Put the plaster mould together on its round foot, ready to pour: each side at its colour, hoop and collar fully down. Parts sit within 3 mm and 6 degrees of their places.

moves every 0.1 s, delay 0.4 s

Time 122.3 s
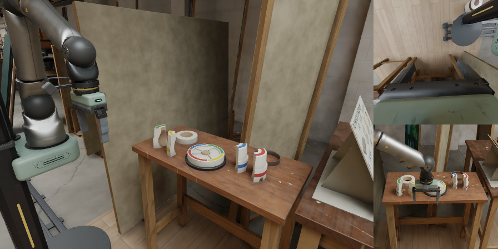C521 R434563392500600500423500564110e368466440

hold
B500497494
B500488480
B500477463
B501468449
B502465442
B503466443
B504472453
B503481468
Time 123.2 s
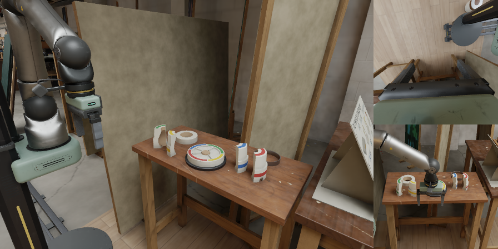C521 R434563374500600500431500573110e374466432

B502492485
hold
hold
hold
hold
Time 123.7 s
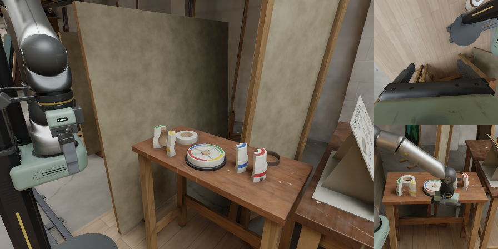C521 R433563356500600500441500581110e382466420

hold
hold
R505502512500505500500
R510505525500512500493
R515506536499517500500
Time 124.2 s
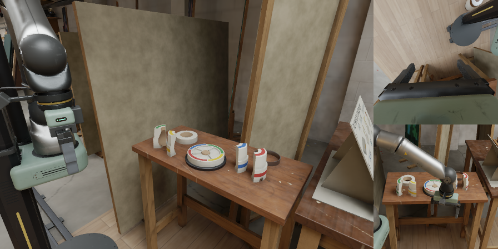C521 R433563357500600500441500581110e382466421

R518508543499520500495
R521509550499522499500
R522509553499524499495
R522509554499526500500
R522510554500526500495
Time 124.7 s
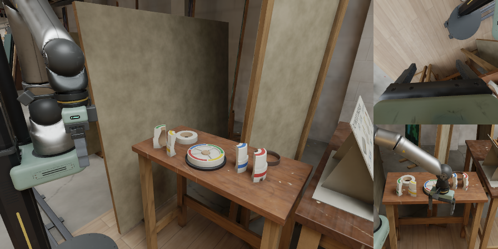C521 R439566372500600499462501593098e381464427

R522510554500525500500
R522510554499525500495
R523510555499526500500
R523510554500526500495
R522509554500525500500
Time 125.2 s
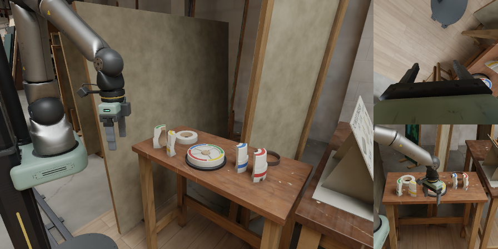C521 R453572405499600497514504599083e382464433

R522510555500525500495
R522510555499526500500e527507500
R522510554499526500495
R522509554500526500500
R522510555500525500495
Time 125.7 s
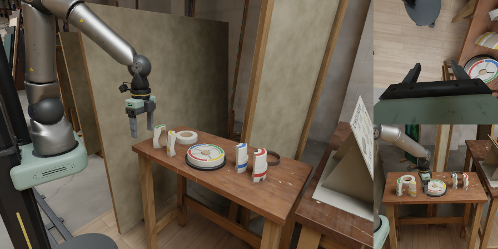C521 R464577432497600496555505584073e392466435

R522510554500525500500
R521510552500525501496
R519511547500522501500
R516512539500518500500
R509514524501511499500
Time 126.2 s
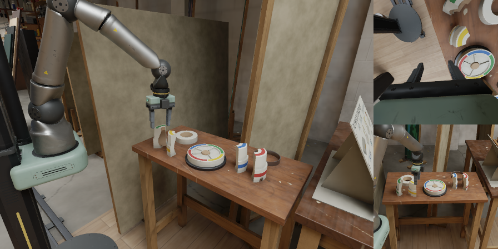C521 R476582463494600496587507548063e410472440

R504515510501504499500
R501510501500501500500
hold
R500500500
hold
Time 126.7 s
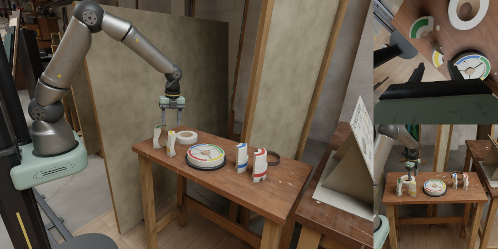C521 R483590480492600498597508522059e421479448

R500501500
R501508498e505503496
R501517497500499499500
R501523497
R500523499
R501521499
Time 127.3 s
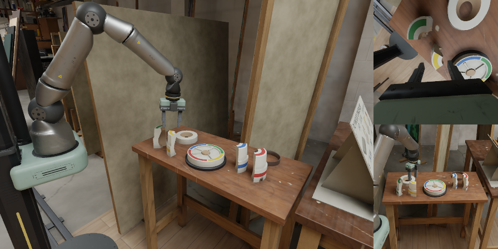C521 R483591480492600498597508522059e423480447

R500517500
R500509500
hold
hold
R500500500500500500460
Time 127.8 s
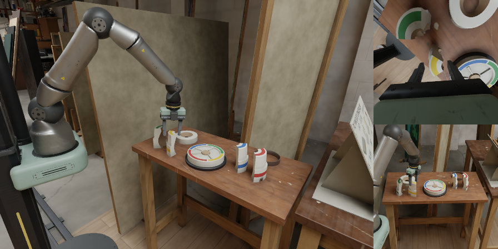C521 R483603479493600498597507523059e429484448

R500500500500500500460
R500500500500500500460
R500500500500500500490
R500500500500500500490
R500500500500500500490
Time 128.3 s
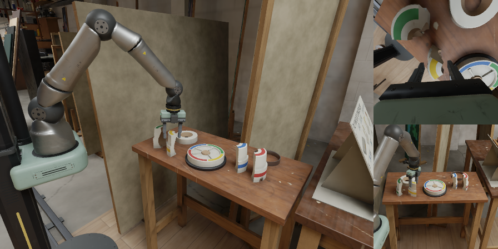C521 R483604479493600498597507523038e429484449

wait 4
R500488500500499500500
R502475499500496500500
R511467494500485500500
R521465489500473500500
R527474486500466500500e506504484
R529486485500463500500
R531494484500462500500
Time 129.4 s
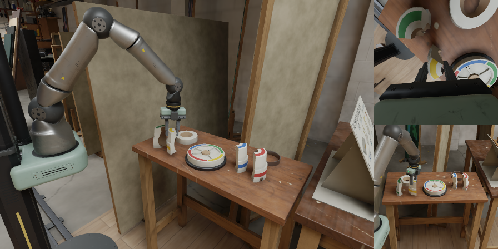C521 R485595478493600497594507533038e425481447

R531495485500461500500
R531495485500460500500
R531496485500460500500
R530496484500461500500e515516484
R530496485500461500500e515518483
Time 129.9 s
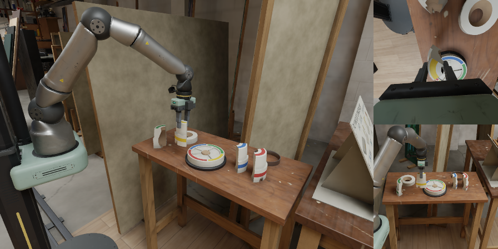C521 R502587470497600493549507587038e431486439

R530496485500461500500e515518485
R530497486500462500500e514518487
R527501487500465499500e513518489
R523505489500471499500e512518490
R514511493500481500500
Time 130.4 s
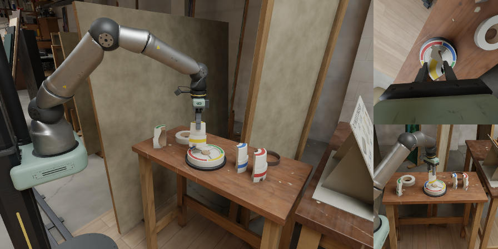C521 R517585462501600493483507598038e440496431

R506515497500491500500
R502510500
R500502500
hold
hold
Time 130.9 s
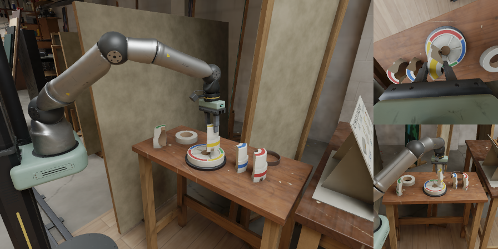C521 R529588457504600495437507577038e446504426

hold
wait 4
R499504501
R499509501
R499510500499500500500
R499508500
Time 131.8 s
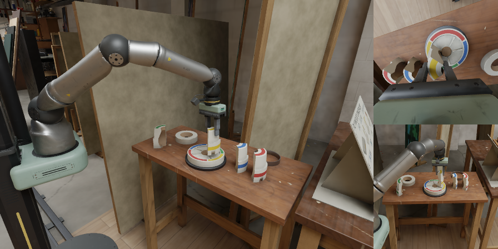C521 R529590456505600495436507576038e446505426

R500506500
R500505500
R500503500
hold
hold
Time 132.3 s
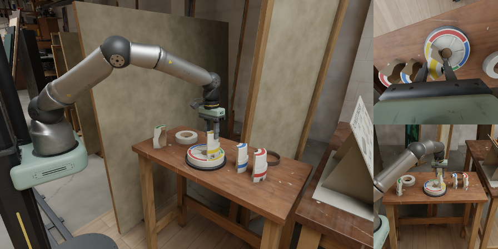C521 R528594457505600494436508576038e447506427

R500501500500500500512
hold
hold
hold
R500493500
R502481499501500499500
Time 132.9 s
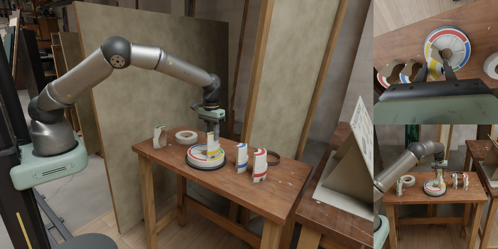C521 R528595457505600494436508576050e447506427

R512475493503501496500
R529477482506503493500
R543486473508504489504
R550497469510504486500e509523478
R553504468510504485500e512531478
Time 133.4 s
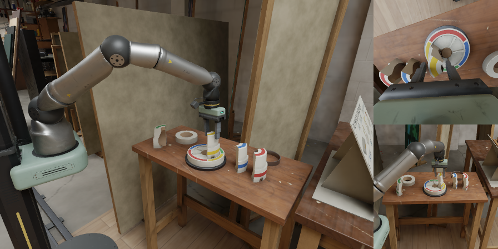C521 R529590456507600495436508577050e446504426

R555507466510504485500
R551507469509504485504
R545508472508504486500
R533510480506503490500
R518515490503502495500
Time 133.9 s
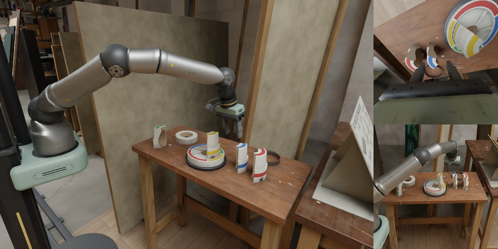C521 R558586439531594512445508583054e451518416

R507514497501501497500
hold
hold
R500500501
hold
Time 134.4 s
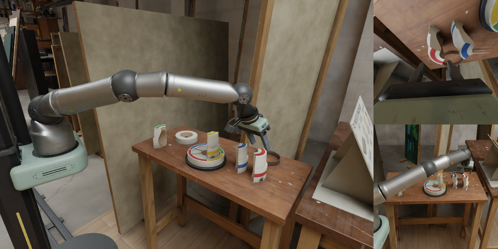C521 R572592430545587518450508586058e456532414

hold
R499508499
R499515497
R500520497
R500521500
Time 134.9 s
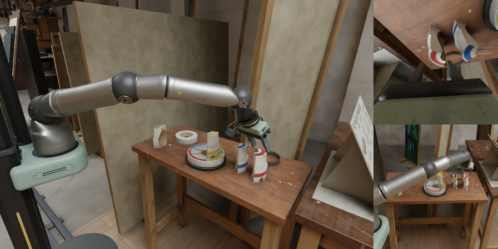C521 R573593430546587518450508586058e456531414

R500519501
R500514500
R500507500
hold
R500500500
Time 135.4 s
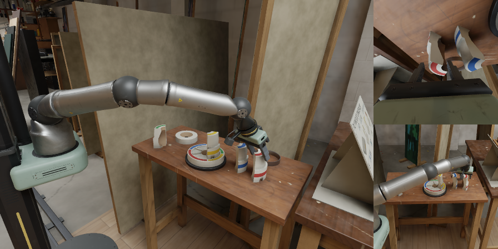C521 R572603429546587518450508586058e457535413

R500500500500499501460
R500500500500500501460
R500500501500500500460
R500500500500500500490
R500500500500500500490
R500500500500500500490
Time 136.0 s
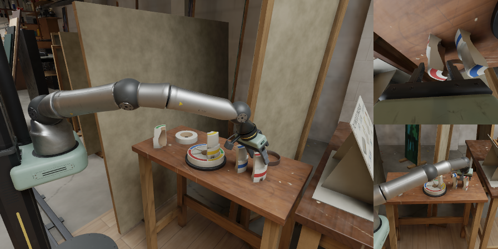C521 R572605429545587519450508586038e457537413

hold
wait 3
R500489500
R500475500
R500457500
R500446500
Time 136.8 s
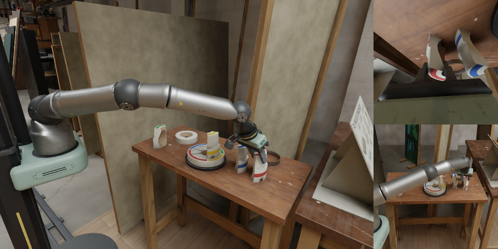C521 R572605429546587518450508586038e457537413

R498440501500501499500
R495441503500504499500e492473504
R485445507500512500500e482458501
R474452511500521500500e471441503
R461465516500530500500
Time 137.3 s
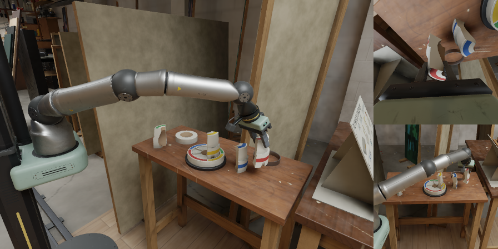C521 R572578429546587517451509587038e455527416

R453481519500536500500
R450492520500538500500
R449496520500539500500
R448499520500539500500e475472539
R448500521500539500500
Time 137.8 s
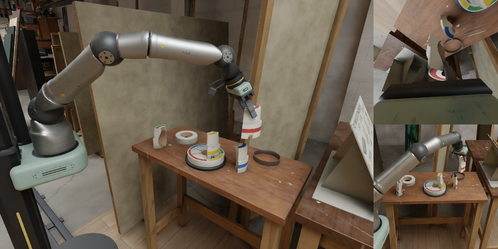C521 R556560436549587496493509599038e439496423

R448500521501540501500
R448503523501539501500
R451512524500539500500
R458523523499537500500
R475539519499528501500e518515516
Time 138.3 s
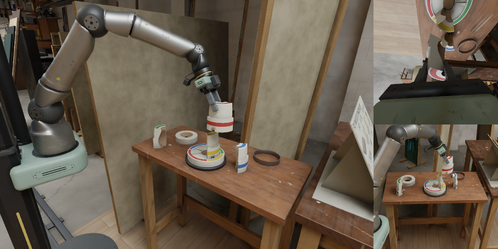C521 R527559447533587464563508577038e425481443

R492549513500519501500
R505549507500510501500
R511542504500503500500
R510531501
R507520500
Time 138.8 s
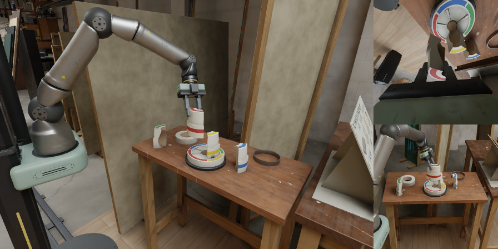C521 R509575457507587451595508529038e429485454

R503509501
R501502501
hold
hold
R502503501
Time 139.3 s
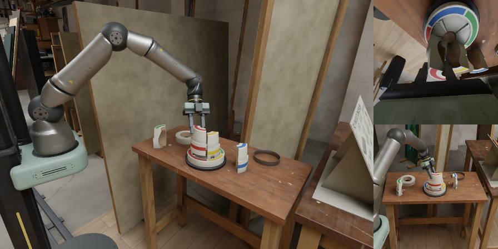C521 R513591458506587451596508527038e437494457

R503507503
R503508503
R502506502
R501506501
R501506501
R500503501
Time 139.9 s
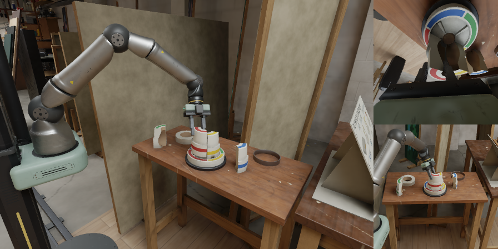C521 R514593459506587451596508527038e439496458

hold
hold
R500501500500500500512
hold
hold
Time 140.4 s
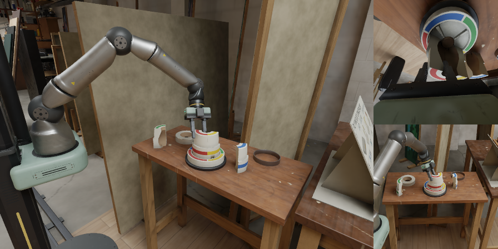C521 R515596459506587451596508527038e440497458

hold
R499494502
R499483507
R504474504502503500500e496494493
R513469493507508501500
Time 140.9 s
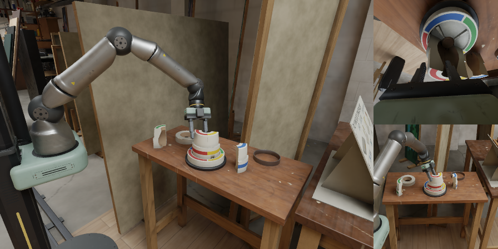C521 R515596459506587451596508526050e440497458

R526475484514516500503
R538490486520524498500
R546502487523529495504
R549504486524530492500
R550502486523529489500
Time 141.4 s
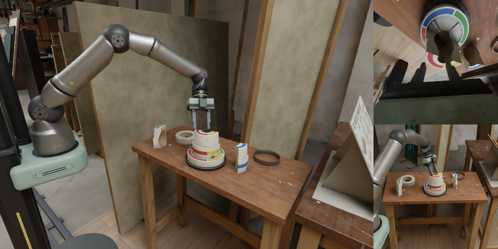C521 R523582457499594465599505510053e441497453

R552503486522529487500
R548508487519527486504
R539517488514522487500
R526523493509515491500
R513522497504507495500
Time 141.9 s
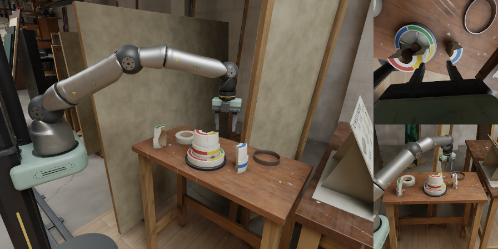C521 R547584451506600504592496460055e454516439

R504516500
hold
R500502500
hold
hold
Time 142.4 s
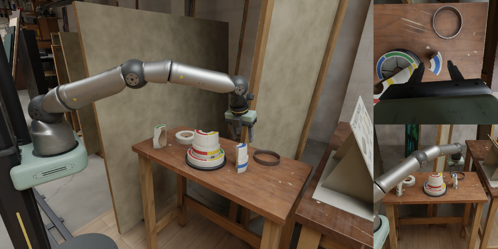C521 R559593447521597515579492439059e457524434

R500512499
R499522498501501500500e501506493
R500525498
R500520498
R500512501
hold
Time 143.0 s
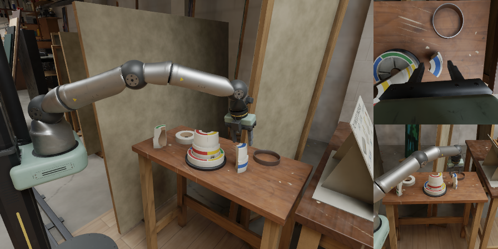C521 R559599447522596515578492438059e458525433

R500500500
R500500500500500499460
R500500500500500500460
R500500500500500500460
R500501500500500500490
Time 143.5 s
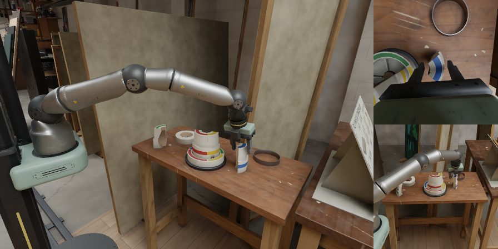C521 R559605447522596516578492438059e458527432

R500501500500500500490
R500501500500500500490
hold
hold
hold
hold
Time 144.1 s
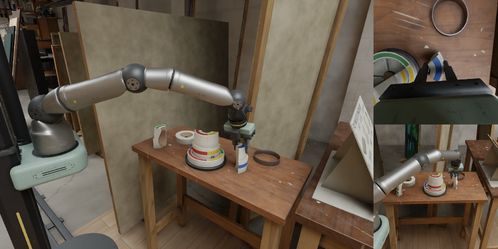C521 R559604446522596516578492438038e458527432

R500488500
R500474500
R501456501
R500444501500499500500
R497439502500495500500
R494440504500489500500
R487449510500477500500
R479461515500466500500
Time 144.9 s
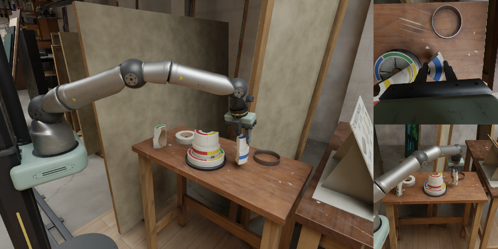C521 R559587447522596516579492439038e456521433

R476474516500461500500
R476483516500460500500
R476490516500459500500
R475493516500459500500
R476496516500460501500
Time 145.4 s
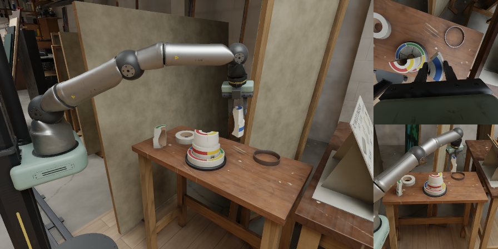C521 R550562453512596524598492483038e453515434

R478498515500460501500e502506505
R479499514500460500500
R479500513500460500500
R481501514500460501500
R483503513500460501500
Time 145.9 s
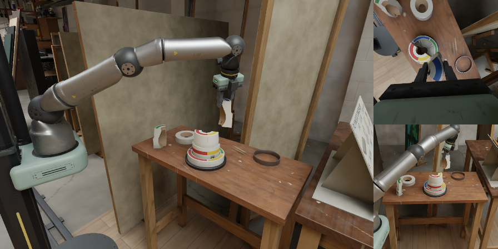C521 R536559462490596525577492563038e453515436

R484505513500460500500
R484506512500460500500
R483512511500460500500
R481519509500461500500
R481529507500464500500e493488492
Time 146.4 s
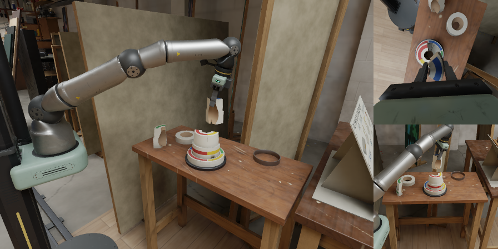C521 R527560469476596512519492598038e454515442

R484540504500469500500
R490544499500480501500
R494541496500492500500
R497533495501498500500
R498521496
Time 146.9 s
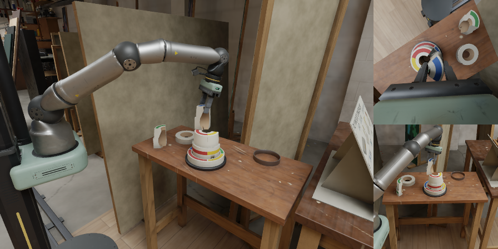C521 R518575473474596493451493587038e450509441

R499510499
hold
R500505500
hold
hold
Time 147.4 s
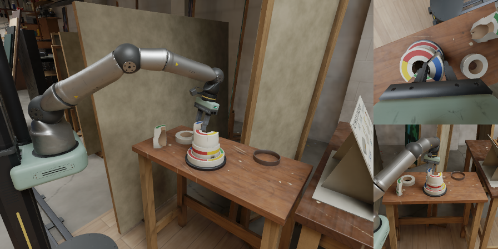C521 R516589471474596491444493582038e452511438

R502509498
R503513497
R504517496
R504520495
R503523494
R502525494
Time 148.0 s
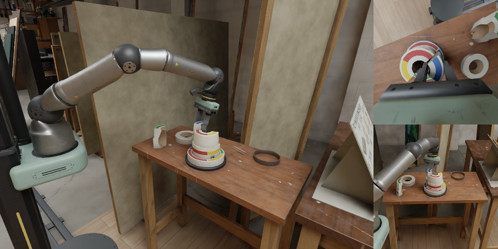C521 R516589471474596491444493583038e452512439

hold
R502525494
hold
hold
R502522493
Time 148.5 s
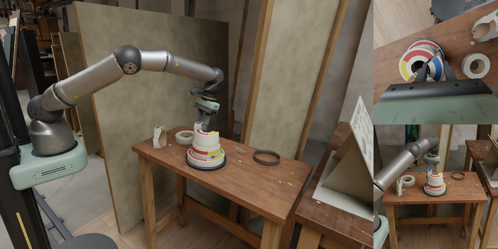C521 R516589472475596489444495583038e452513440

R502520493
R502519493
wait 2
R502520494
R502521494
R502523494
